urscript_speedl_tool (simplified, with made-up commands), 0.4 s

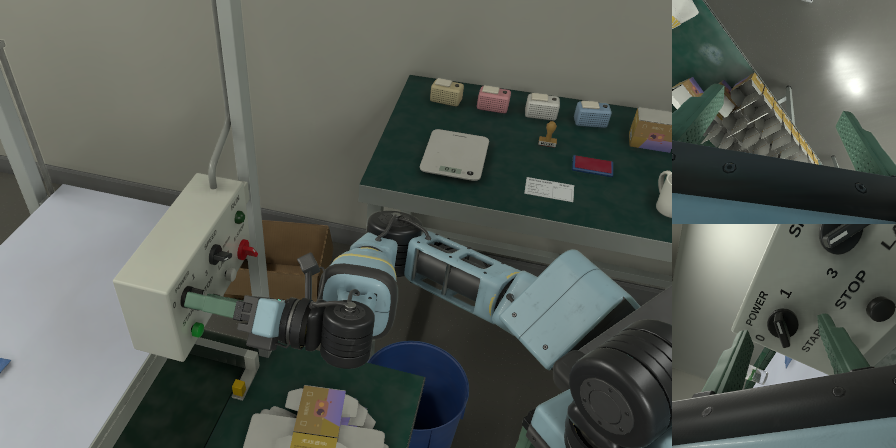R -184 691 625, -96 -1 27, 18 74 65, 64. L 215 598 277, 0 100 0, 47 0 -88, 110. Camera 1949, 0 66 75, 100 0 0

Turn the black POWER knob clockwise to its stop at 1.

right: speedl(in_tool([-0.004, -0.007, -0.143, 0.04, -0.03, 0.01]), a=5)
right: rq_move(0)
left: speedl(in_tool([0.000, 0.000, 0.000, 0.00, 0.00, 0.00]), a=5)
left: rq_move(0)
